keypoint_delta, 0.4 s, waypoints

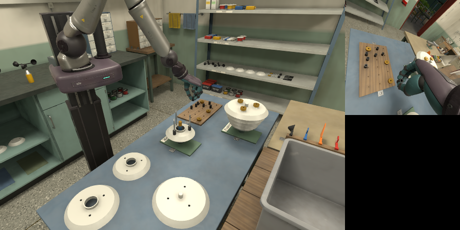R 91 424 877, 2 100 1, 98 -2 21, 5, tips 15 36 124, 24 56 125, 6 56 125, -10 42 56, -22 42 51. Base. Camera 577, -1 51 86, 100 3 0

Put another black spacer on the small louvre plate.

R409470363510500501500500502t501509497i499495498m500496498r500500500l501499501 B500500500
